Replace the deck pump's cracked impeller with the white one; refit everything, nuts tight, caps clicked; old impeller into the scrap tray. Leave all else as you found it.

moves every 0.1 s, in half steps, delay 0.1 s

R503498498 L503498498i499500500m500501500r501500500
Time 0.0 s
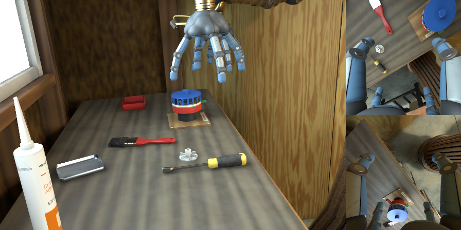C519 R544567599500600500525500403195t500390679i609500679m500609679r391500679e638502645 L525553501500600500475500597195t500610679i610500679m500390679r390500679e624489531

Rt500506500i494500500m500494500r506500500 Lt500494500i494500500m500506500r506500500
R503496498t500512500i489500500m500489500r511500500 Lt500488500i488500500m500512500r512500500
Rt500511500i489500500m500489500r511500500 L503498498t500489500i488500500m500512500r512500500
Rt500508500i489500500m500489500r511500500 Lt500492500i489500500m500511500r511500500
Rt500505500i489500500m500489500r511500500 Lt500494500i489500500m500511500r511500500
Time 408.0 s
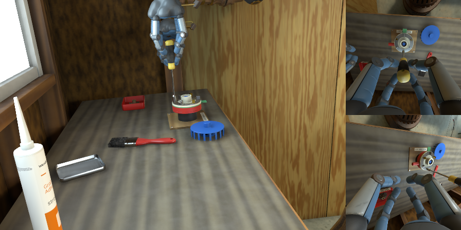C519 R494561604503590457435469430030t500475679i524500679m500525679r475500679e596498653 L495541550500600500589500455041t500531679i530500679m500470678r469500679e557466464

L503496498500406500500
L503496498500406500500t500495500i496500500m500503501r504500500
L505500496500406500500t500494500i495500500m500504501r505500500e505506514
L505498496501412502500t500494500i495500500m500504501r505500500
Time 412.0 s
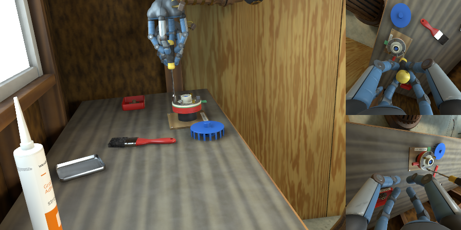C519 R494561603503590457435469430030t500475679i524500679m500525679r475500679e596498653 L495541550501600500471500404023t500521677i523495678m496479677r479503677e557466465

Lt498483491r523483485
L505498496500498500500t498483490
Lt498483490m516522486
Lt498483490i473517483
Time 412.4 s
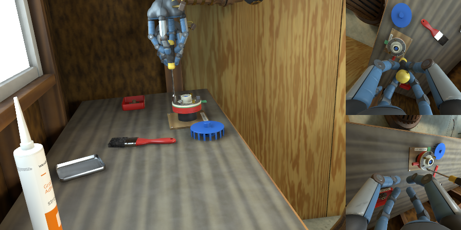C519 R494561604503590457435469430030t500475679i524500679m500525679r475500679e596498653 L495541550501600500477500403023t500521678i524497678m498479677r479500677e557466465

Lt499489494i481509490m508516491r516494491
Lt500497498i495503498m503504498r504498498
Lt500501500i501500500m500499500r499500500
Lt500501500m501499500r499499500
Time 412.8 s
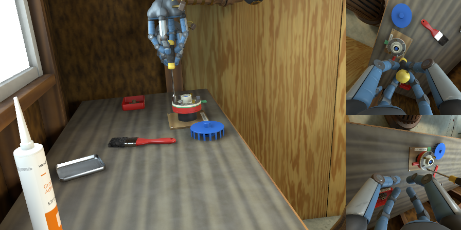C519 R494561604503590457435469430030t500475679i524500679m500525679r475500679e596498653 L495541550501600500476500403024t500522678i524496678m497479677r478501677e557466465

Lt500502500i502501500m501498500r499499500
Lt500502500i502501500m501498500r498499500
L503498498t500506500i505502500m502494500r494499500
Li505503500m502494501r493499501
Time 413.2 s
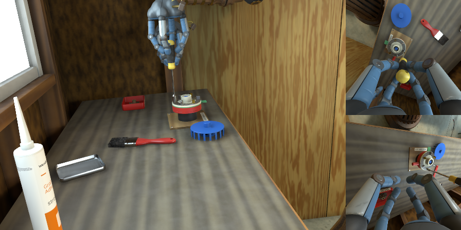C519 R494561604503590457435469430030t500475679i524500679m500525679r475500679e596498653 L495541550501600500475500403030t500525678i527496678m497476677r476501677e557466464

Li503503500m502495501r495499501
hold
Lt500497501i497501501m501502501r502500501
Li496501501m501503501r504500501
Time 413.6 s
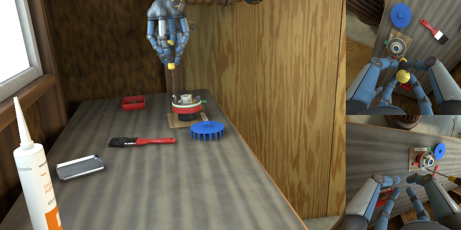C519 R494561604503590457435469430030t500475679i524500679m500525679r475500679e596498653 L495541550501600500475500403040t500530678i531499678m499470678r470500678e557466464

Lt500496500i495501500m501504500
Lt500495500i494500500m500505500r506500500
Lt500496499i494500498m500505498r505500498
Lt500492496i487500494m500512494r513500494
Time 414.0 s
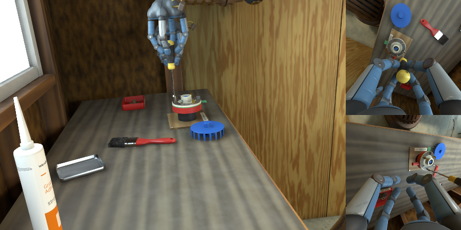C519 R494561604503590457435469430030t500475679i524500679m500525679r475500679e596498653 L495541550501600500475500403029t500524679i525500679m500475679r475500679e557466464

Lt500488493i481500489m500518490r519500489
Lt500488493i480500488m500518490r520500488
Lt500487493i479500488m500519490r521500488
hold
